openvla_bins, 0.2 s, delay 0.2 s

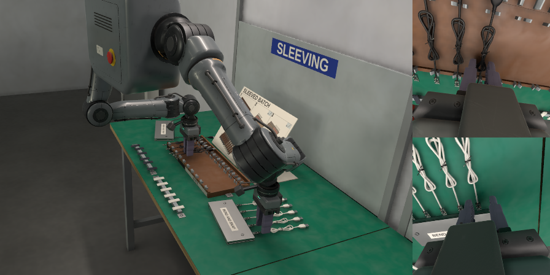R 179 277 1276, -4 91 41, 28 40 -87, 30. L -75 59 1711, -4 91 42, 41 40 -82, 20. Base. Camera 809, 4 -91 -41

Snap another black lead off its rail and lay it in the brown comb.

128 128 128 128 128 128 83 128 129 128 128 128 128 96 128 128 128
